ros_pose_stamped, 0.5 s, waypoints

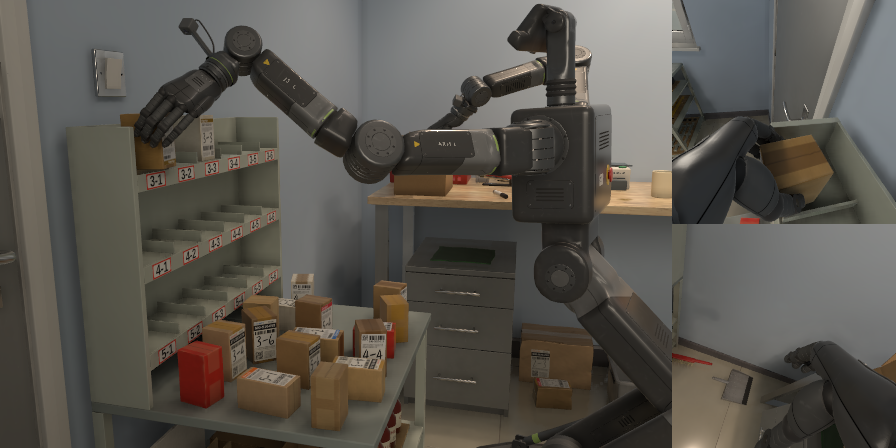R 417 -282 1069, 0 0 -100, 100 0 0, 96, tips 15 -12 123, 21 106 124, 4 106 125, -13 107 122, -28 104 102. L 562 708 1190, 61 22 -76, 35 -94 1, 51, tips 14 -12 125, 21 -77 126, 4 -77 125, -13 -78 121, -28 -73 109. Base. Camera -276 1476 1237, 51 -84 -19, -86 -51 -1
right_pose: {position: {x: 0.4169, y: -0.2817, z: 1.0694}, orientation: {x: -0.707, y: -0.707, z: 0.000, w: 0.000}}
right_gripper: {position: 0.0960}
right_thumb: {thumb_x: 0.0150, thumb_y: -0.0120, thumb_z: 0.1231}
right_index: {index_x: 0.0211, index_y: 0.1056, index_z: 0.1242}
right_middle: {middle_x: 0.0040, middle_y: 0.1063, middle_z: 0.1253}
right_ring: {ring_x: -0.0125, ring_y: 0.1067, ring_z: 0.1216}
right_little: {little_x: -0.0281, little_y: 0.1044, little_z: 0.1022}
left_pose: {position: {x: 0.5624, y: 0.7084, z: 1.1901}, orientation: {x: -0.923, y: -0.170, z: -0.339, w: 0.058}}
left_gripper: {position: 0.0506}
left_thumb: {thumb_x: 0.0145, thumb_y: -0.0117, thumb_z: 0.1246}
left_index: {index_x: 0.0208, index_y: -0.0772, index_z: 0.1256}
left_middle: {middle_x: 0.0036, middle_y: -0.0774, middle_z: 0.1254}
left_ring: {ring_x: -0.0125, ring_y: -0.0776, ring_z: 0.1215}
left_little: {little_x: -0.0275, little_y: -0.0734, little_z: 0.1091}
base: {forward: 0.0000, left: 0.0000, turn_left: 0.000}

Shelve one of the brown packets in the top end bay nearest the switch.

right_pose: {position: {x: 0.4167, y: -0.2817, z: 1.0695}, orientation: {x: -0.707, y: -0.707, z: -0.001, w: 0.000}}
right_thumb: {thumb_x: 0.0149, thumb_y: -0.0120, thumb_z: 0.1231}
left_pose: {position: {x: 0.5912, y: 0.7145, z: 1.1836}, orientation: {x: -0.922, y: -0.170, z: -0.342, w: 0.060}}
left_gripper: {position: 0.0356}
left_thumb: {thumb_x: 0.0154, thumb_y: -0.0279, thumb_z: 0.1232}
left_index: {index_x: 0.0203, index_y: -0.0688, index_z: 0.1244}
left_middle: {middle_x: 0.0039, middle_y: -0.0724, middle_z: 0.1243}
left_ring: {ring_x: -0.0122, ring_y: -0.0757, ring_z: 0.1215}
left_little: {little_x: -0.0275, little_y: -0.0737, little_z: 0.1091}
base: {forward: -0.0001, left: 0.0000, turn_left: 0.000}
